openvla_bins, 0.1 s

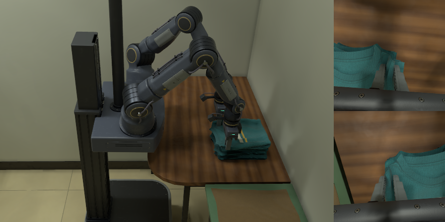R 266 151 1692, -3 82 57, -3 -57 82, 16. L 245 54 1834, -2 82 57, -3 -57 82, 16. Base. Camera 1163, 3 -82 -57

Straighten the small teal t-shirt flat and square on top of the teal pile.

128 128 128 128 128 128 27 128 128 128 128 128 128 26 128 128 128
